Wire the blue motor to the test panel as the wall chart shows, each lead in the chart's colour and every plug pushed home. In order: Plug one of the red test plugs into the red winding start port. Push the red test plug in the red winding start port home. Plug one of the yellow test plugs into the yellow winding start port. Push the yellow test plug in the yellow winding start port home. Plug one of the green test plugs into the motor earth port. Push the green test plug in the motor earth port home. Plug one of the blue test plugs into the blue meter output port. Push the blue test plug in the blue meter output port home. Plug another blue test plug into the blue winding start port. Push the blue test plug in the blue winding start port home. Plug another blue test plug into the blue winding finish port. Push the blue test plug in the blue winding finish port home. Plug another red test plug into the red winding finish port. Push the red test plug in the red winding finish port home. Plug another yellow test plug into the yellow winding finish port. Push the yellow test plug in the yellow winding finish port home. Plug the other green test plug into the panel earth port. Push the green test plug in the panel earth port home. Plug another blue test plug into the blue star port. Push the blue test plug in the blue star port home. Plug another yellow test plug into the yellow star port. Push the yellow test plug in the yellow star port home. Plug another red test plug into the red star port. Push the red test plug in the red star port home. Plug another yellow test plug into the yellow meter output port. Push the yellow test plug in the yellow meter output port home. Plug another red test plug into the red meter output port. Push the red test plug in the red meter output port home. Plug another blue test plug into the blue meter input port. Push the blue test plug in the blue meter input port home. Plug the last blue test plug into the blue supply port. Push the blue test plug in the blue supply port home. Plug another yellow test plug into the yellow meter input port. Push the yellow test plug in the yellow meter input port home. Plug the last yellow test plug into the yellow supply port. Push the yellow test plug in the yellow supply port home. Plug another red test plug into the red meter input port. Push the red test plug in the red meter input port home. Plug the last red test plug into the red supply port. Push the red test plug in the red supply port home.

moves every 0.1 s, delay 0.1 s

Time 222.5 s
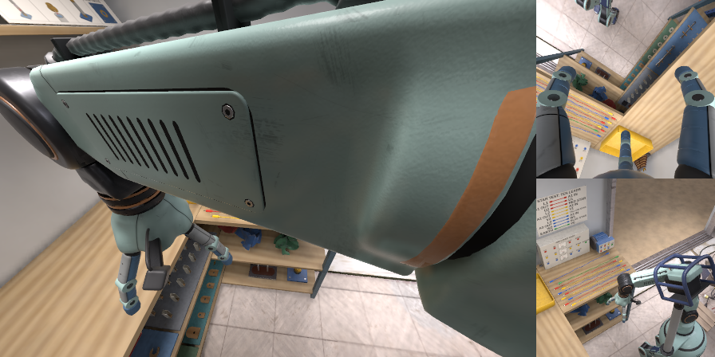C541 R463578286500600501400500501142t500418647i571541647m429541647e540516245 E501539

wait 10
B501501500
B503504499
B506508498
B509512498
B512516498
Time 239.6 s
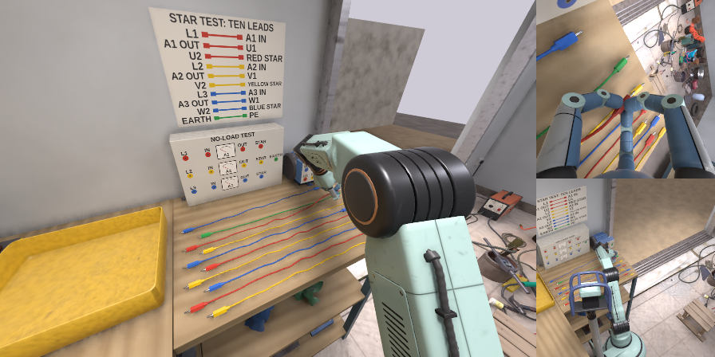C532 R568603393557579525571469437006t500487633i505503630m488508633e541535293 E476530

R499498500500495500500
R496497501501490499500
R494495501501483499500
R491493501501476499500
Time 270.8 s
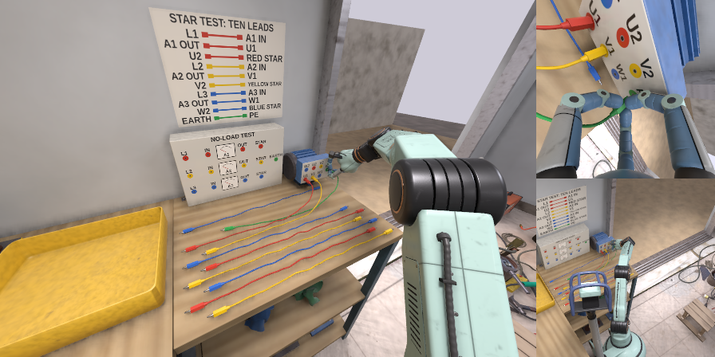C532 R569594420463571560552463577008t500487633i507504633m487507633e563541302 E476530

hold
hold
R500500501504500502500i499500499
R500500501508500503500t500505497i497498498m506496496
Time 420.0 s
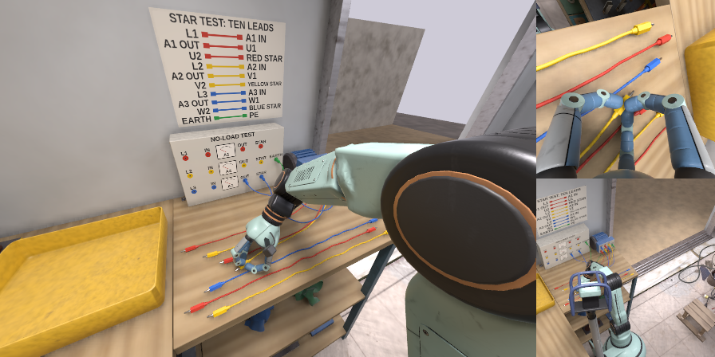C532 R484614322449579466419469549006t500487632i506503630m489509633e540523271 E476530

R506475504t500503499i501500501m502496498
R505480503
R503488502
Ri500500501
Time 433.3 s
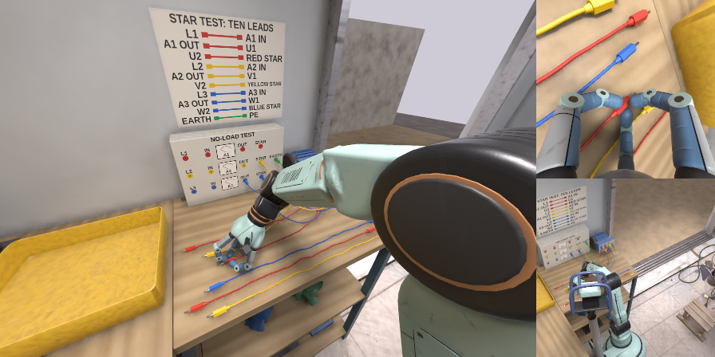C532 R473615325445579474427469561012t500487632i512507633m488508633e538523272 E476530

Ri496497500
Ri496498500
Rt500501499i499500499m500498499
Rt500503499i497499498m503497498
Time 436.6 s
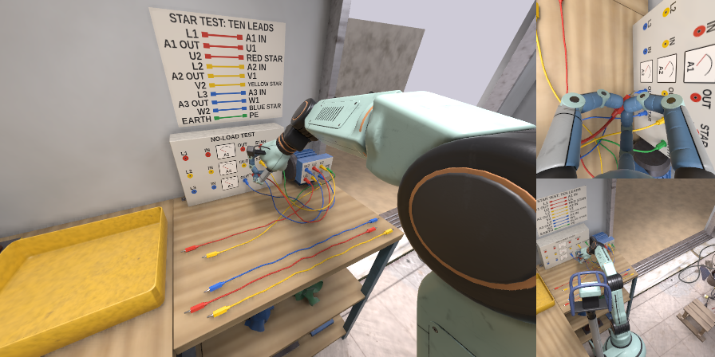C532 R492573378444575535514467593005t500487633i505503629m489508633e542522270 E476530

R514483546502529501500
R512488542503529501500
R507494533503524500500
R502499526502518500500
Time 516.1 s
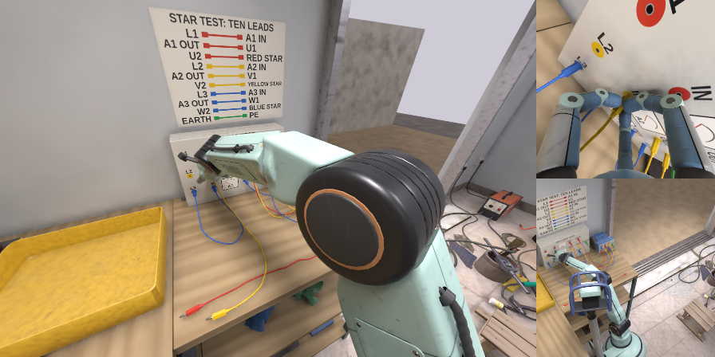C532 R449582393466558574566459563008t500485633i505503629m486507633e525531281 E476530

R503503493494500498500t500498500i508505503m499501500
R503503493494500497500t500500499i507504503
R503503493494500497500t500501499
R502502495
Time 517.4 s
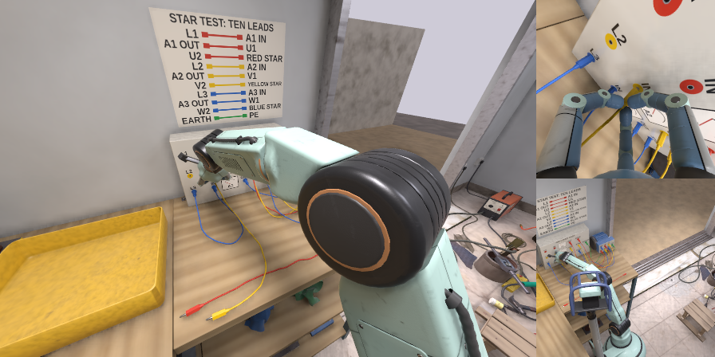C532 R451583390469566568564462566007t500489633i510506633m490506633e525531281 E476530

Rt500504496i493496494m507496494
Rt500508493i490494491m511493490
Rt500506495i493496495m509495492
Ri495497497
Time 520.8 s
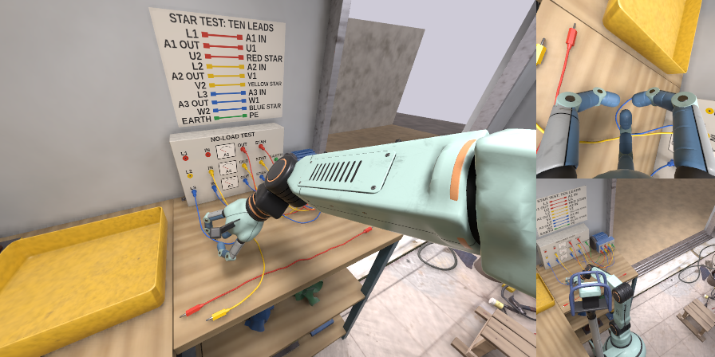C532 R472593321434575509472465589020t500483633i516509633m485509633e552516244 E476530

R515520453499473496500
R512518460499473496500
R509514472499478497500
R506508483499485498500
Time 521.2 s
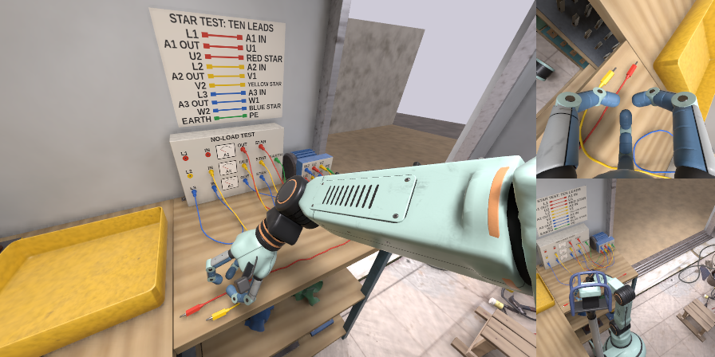C532 R479602300440578484438467571020t500483633i516509633m485509633e553516241 E476530

R503504492499492499500
hold
hold
hold
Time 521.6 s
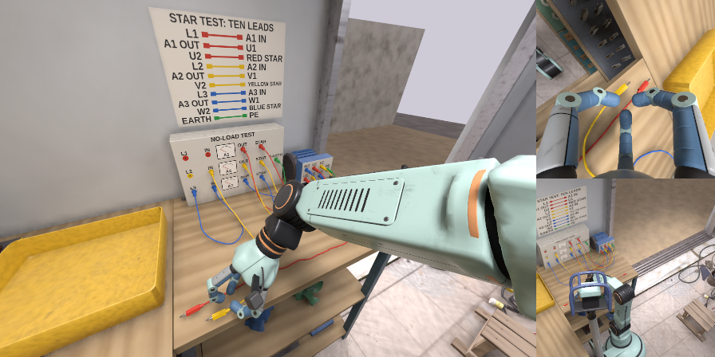C532 R480604295444579475428468562020t500483633i516509633m485509633e553516242 E476530

R496506499
R491512497
R487517496500501499500
R487519495
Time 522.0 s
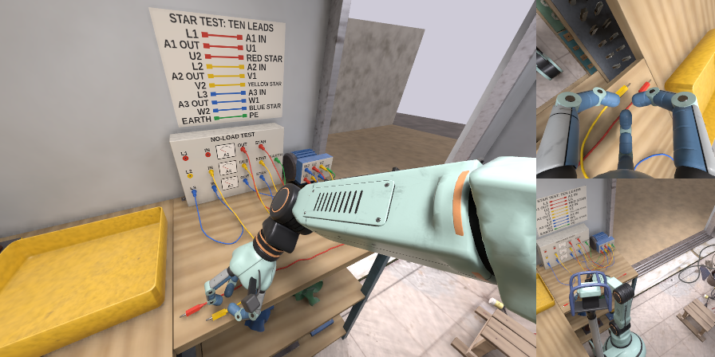C532 R478606295444579475428469562020t500483633i516509633m485509633e552516245 E476530

R490518496501501500500
R495515498
R498510499
R499507500
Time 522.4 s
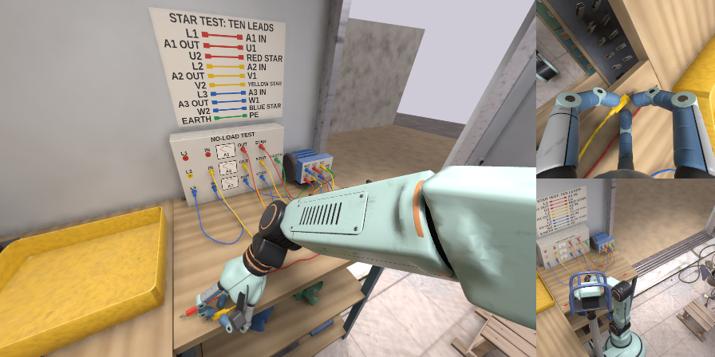C532 R474614293444579476429469563020t500483633i516509633m485509633e551516249 E476530

Rm500499500
R500503499499500500500m499499500
Rt500499500
R499503499m498498500
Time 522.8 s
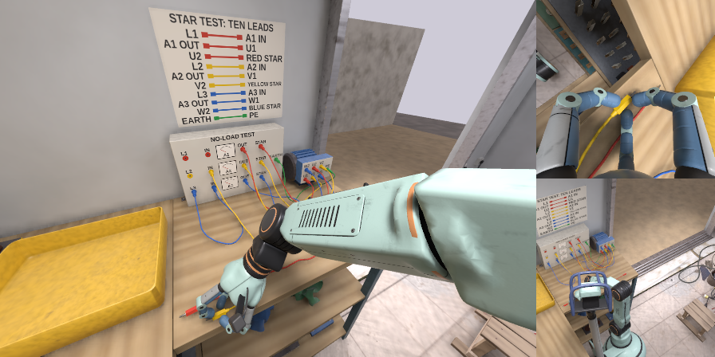C532 R474615294444579477429468563019t500483632i516509633m486510632e550517249 E476530

Rt500504501i496497500m502496501
Rt500504501
Ri496497500
Rt500504500i495498500m503496500
Rt500500499i495498500m499498500
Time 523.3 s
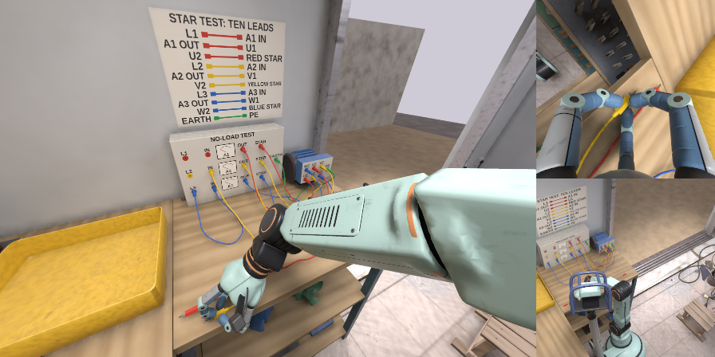C532 R474615294444579477429468563012t500487633i512507633m488509633e550517249 E476530

Rt500499500i495498500
Rt500501499i499499499m500497499
Rt500504498i497498497m503495497
Ri496497497m505495497
R500499499t500504498
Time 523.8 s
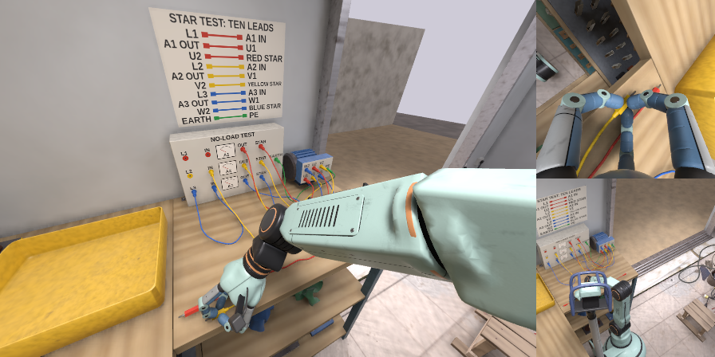C532 R474615294444579477429468563009t500488632i509505632m489509632e550517249 E476530

R500494499i497498498
R502485500
R505476502t500503498i499500500m503496497
R507475503
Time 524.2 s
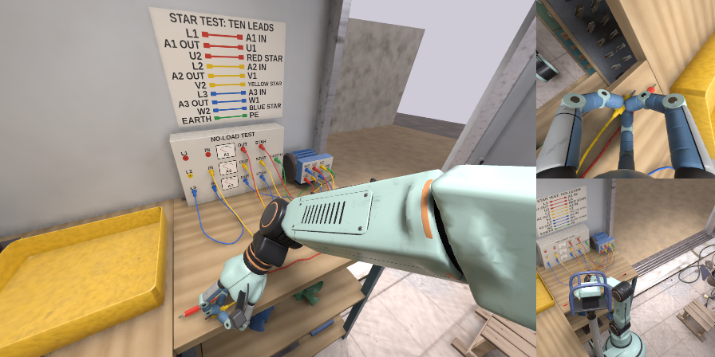C532 R475611293444579476429469563006t500488633i506503630m489509633e551516248 E476530

R506479502
R503488501
hold
hold
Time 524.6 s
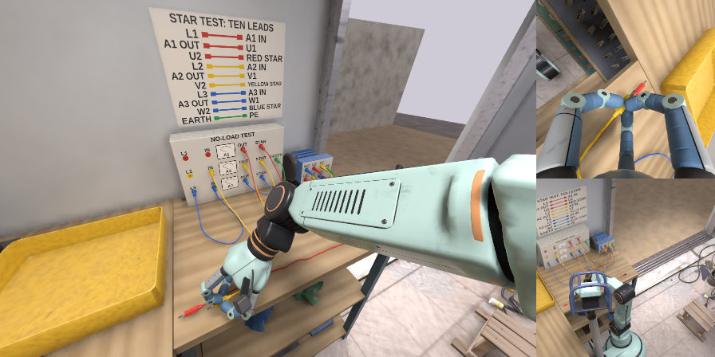C532 R477603294444579476429469563006t500488633i506503630m489509633e554516243 E476530

hold
R496497508500505501500
R491494518500511501500
R484489531500518501500
R478485541500525501500
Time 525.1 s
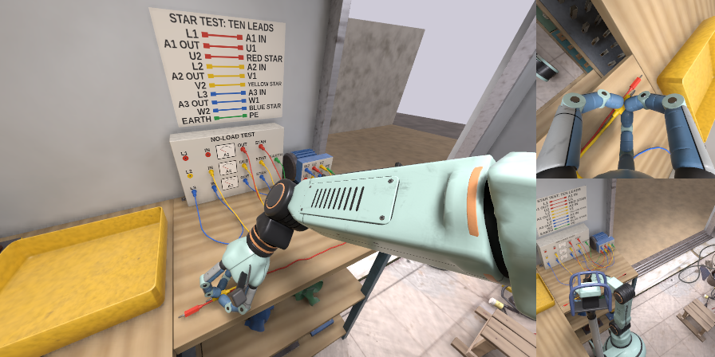C532 R475602298441579481435468569006t500488633i506504630m489509633e553516244 E476530

R476482547500528502500
R475480549500529502500m504496497
R474479550501530502500t500504498i499499500m505495497
R473478551501531502500i499499499m505495496
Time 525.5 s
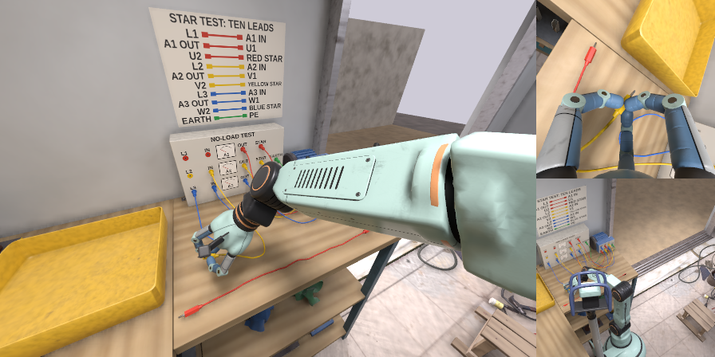C532 R464595318437578504466468589006t500488633i506504630m489509633e551516249 E476530

R474480550501530502500
R474481551502530502500t500504497
R473483553502531502500
R472486553502531502500
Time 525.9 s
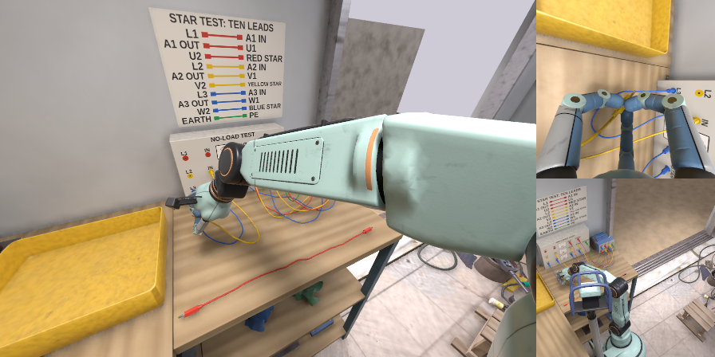C532 R453586342444576532509467594006t500488633i506503630m489509633e545518258 E476530

R472490554503532502500
R473495553503532502500
R476499548503528502500
R481502539503521501500
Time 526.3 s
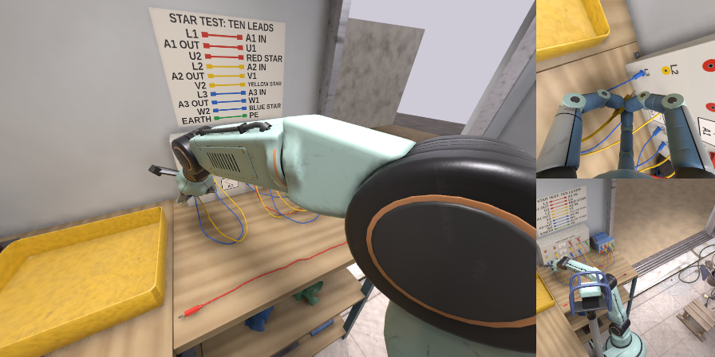C532 R442581365463575555551467579006t500488633i506503629m489509633e529526272 E476530

R487502527503512501500
R492501516502505500500i500500501
R497500507501502500500m504496497
Rt500503498i501501502m503496497
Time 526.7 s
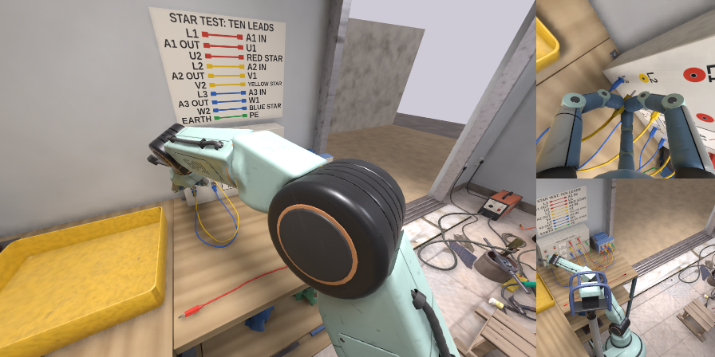C532 R436582378474573563566466567006t500488633i506503629m489509633e517534280 E476530

hold
hold
R497501505501501500500
R494501509
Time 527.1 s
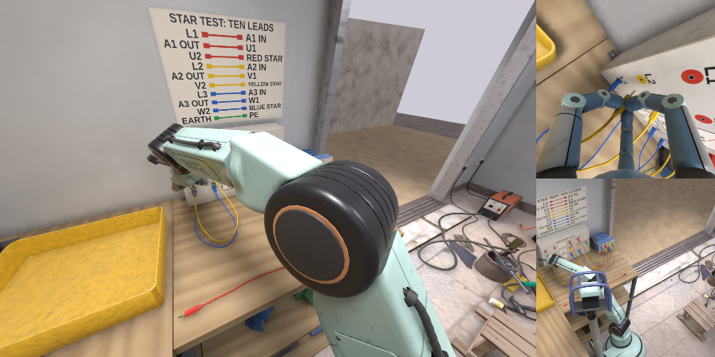C532 R436582378474573564567466566006t500488633i506504630m489509633e517534281 E476530

R493502511500501501500
R494501510500501501500
R496500509501501500500
R497500506
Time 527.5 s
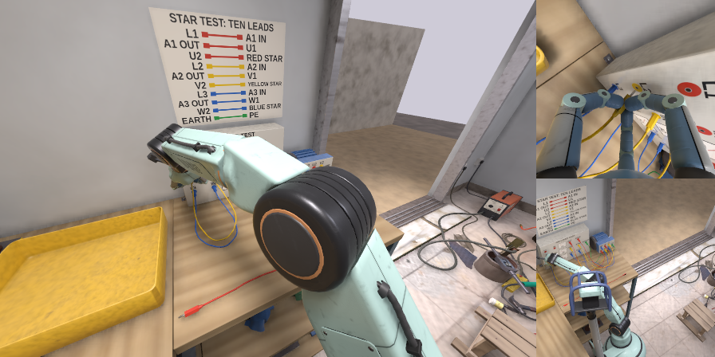C532 R433583382475572564568466565006t500488633i507504631m489509633e514538284 E476530

R499500503
hold
R500500501
hold
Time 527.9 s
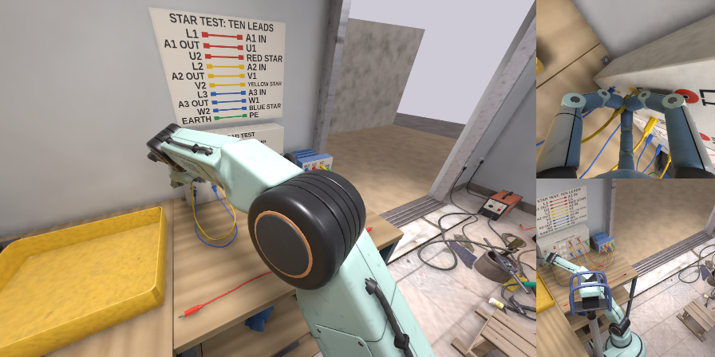C532 R433583384475572565568465564007t500488633i507504631m489509633e512539285 E476530

Rt500504497i499499498m505496496
R500499501503500501500t500507495i495497495m509494493
R500499501505500503500t500509493i492495493m512492491
R499499501506500503500t500510493m513491490
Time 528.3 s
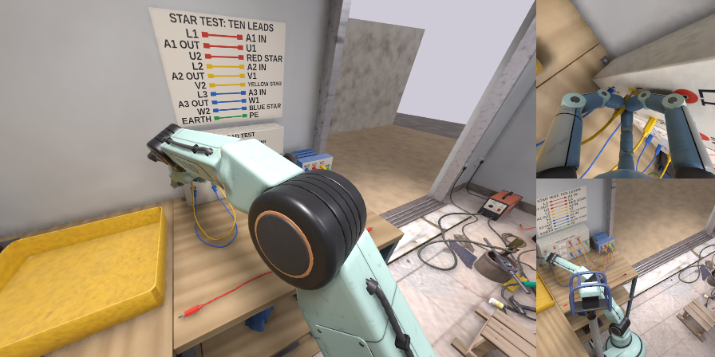C532 R433582384475571566569464564006t500488633i506503629m489509633e513539284 E476530

R499499502505500502500i496497498m512491491
R498499503503500502500i495497498m513490489
R498499504502500501500t500512492i494496497m514489488
R498500504
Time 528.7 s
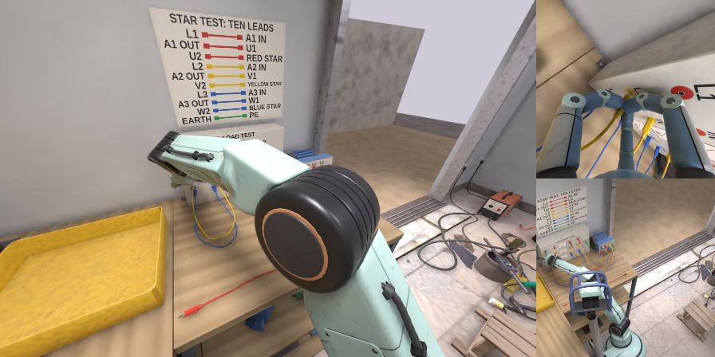C532 R432582385473565571570463561004t500488633i504502628m489509633e514537283 E476530

Rt500512491m515489487
Ri495497497
hold
Rt500509493i496498498m512492490
R500500501t500503498i499499499m504497497
Rt500499500i501500500m499500500
R500500500t500497500i503502500m497502500
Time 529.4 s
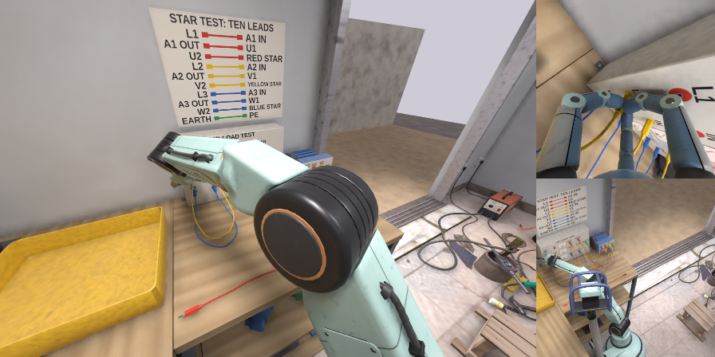C532 R432582385472564571570462561004t500488633i503502628m489509634e514537283 E476530

R501500498499500500500t500495500i505503500m495503500
R502501495499498499500t500494500i508505503m495502500
R503502494499496499500t500497500i508505504m498500500
R504503493499496499500i507504503m500498499
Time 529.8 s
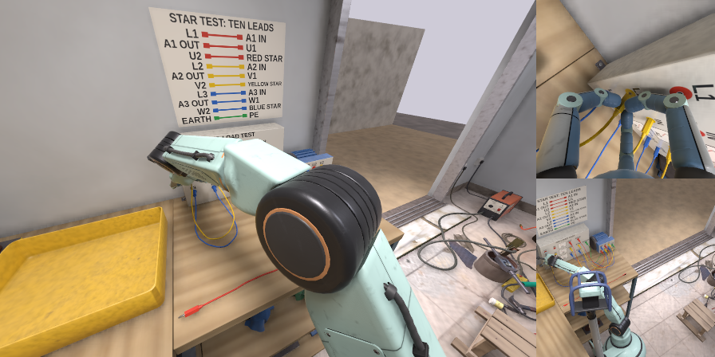C532 R432582384472565571569462562014t500483633i508504628m485511633e515536282 E476530

R504504494499496499500i504502502
R502502496499497499500t500500499
Ri501501501
Ri501501501
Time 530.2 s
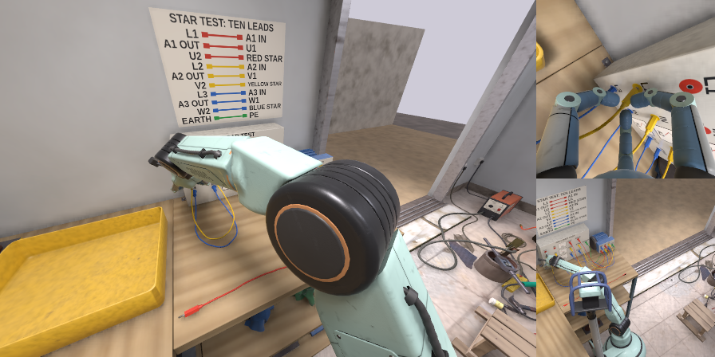C532 R434583382469566568565462566019t500482633i514508632m485509633e517534281 E476530

hold
Rt500505500i496498500m504497500
hold
Ri496497500m504497500
Rt500504500i496497500m505498500
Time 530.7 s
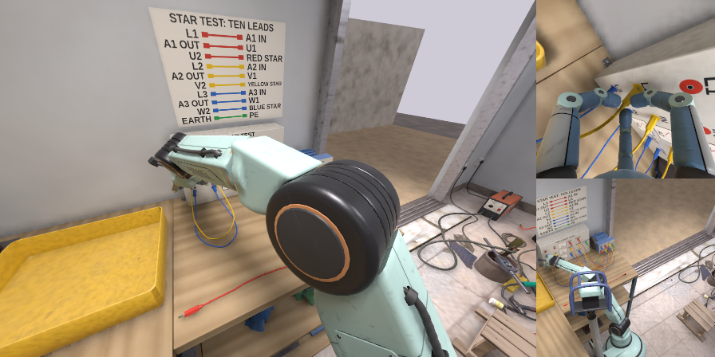C532 R434583382469566568565462566013t500485632i512507632m487507633e517534281 E476530

Rt500504500i496497500m505498500
Rt500504500i496498500m505498500
Rt500501499i498499498m503498498
Rt500504496i493496494m507496493
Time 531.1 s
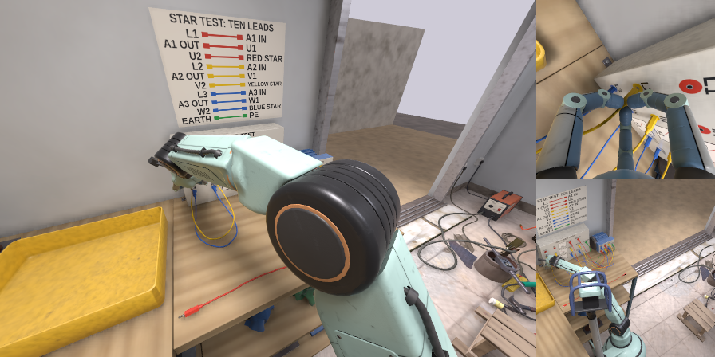C532 R434583382469566568565462566007t500488633i510505633m490506634e517534281 E476530

Rt500508493i489494490m512493489
Rt500509493i489494491m513492488
R500500501i491495494
R499500504t500508495i493496496m512492490
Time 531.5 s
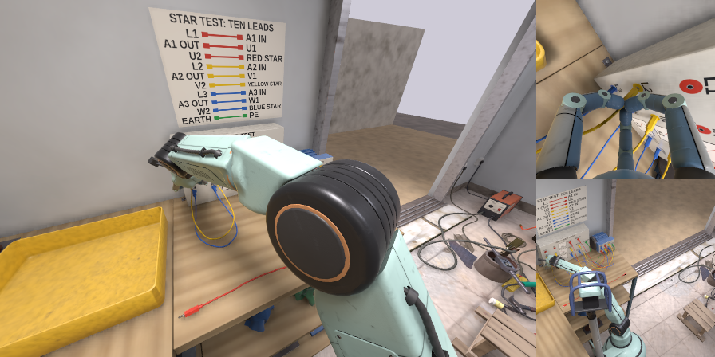C532 R434583382469566568565462566002t500489632i505502628m491506633e517534281 E476530

R497500507m511492491
R495500509m512492490
R495501511
Rm513492490
